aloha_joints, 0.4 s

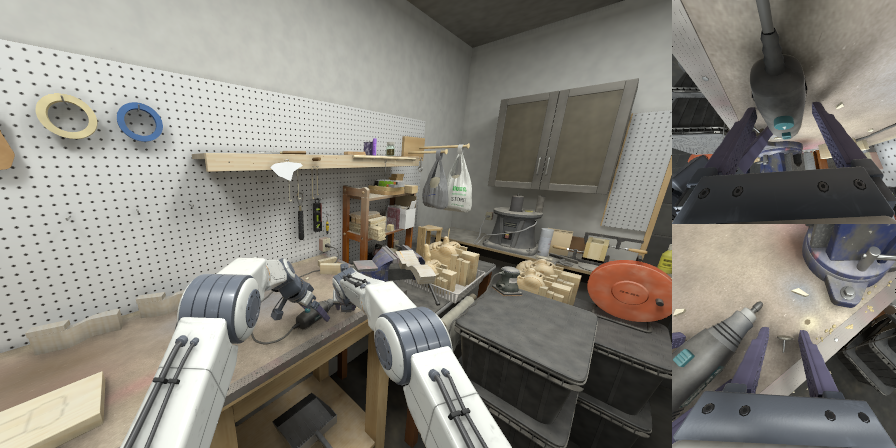R joints -20 60 47 -21 33 -149, 1001 25 15, 68 3 -74, 4 -100 -1, 40. L joints 1 50 64 31 39 -55, 956 120 20, 50 -31 -81, 55 83 2, 75. Torso joints 615. Camera 253 7 506, 97 7 -25, 7 -100 0
[0.020, 0.864, 1.122, 0.537, 0.678, -0.954, 0.94, -0.347, 1.055, 0.814, -0.366, 0.583, -2.593, 0.50, 0.615]

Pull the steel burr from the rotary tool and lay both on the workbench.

[0.036, 0.771, 1.138, 0.502, 0.753, -0.915, 0.94, -0.355, 0.931, 0.909, -0.358, 0.614, -2.599, 0.50, 0.615]
